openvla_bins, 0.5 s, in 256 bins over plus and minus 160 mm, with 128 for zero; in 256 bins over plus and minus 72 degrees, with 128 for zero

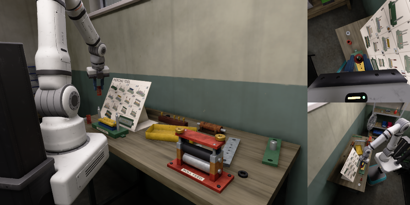R -312 -85 1081, -13 83 54, 87 -16 46, 26. Base. Camera 402, -5 -97 -25

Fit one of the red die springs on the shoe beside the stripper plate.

125 172 124 127 128 127 0 128 128 128
